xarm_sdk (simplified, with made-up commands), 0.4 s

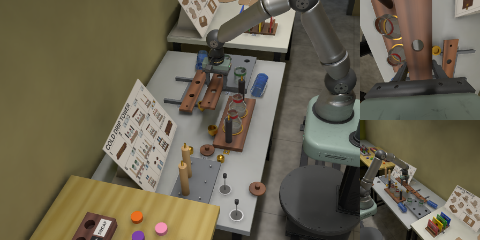R 528 27 171, 1 0 -100, 100 0 1, 61. Camera 178 1348 1217, 28 -69 -67, -95 -30 -8
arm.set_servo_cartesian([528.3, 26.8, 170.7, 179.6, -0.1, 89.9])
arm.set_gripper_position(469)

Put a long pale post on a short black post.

arm.set_servo_cartesian([450.8, 68.1, 201.8, 180.1, -0.2, 90.0])
arm.set_gripper_position(392)
